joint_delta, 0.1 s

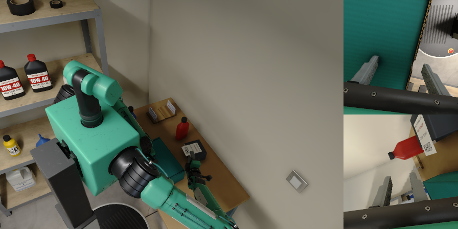R joints 40 56 -88 107 -99 -18 -109, 526 -146 194, 62 75 -21, -27 -5 -96, 34. L joints 49 23 -101 115 41 -84 -2, 328 22 100, 5 -1 -100, -98 17 -5, 82. Torso joints 848. Base. Camera -199 -615 1406, 51 46 -72, 73 -68 8

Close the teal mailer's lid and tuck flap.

R593469403439348525631500 L500500500500501500500500 B500500500
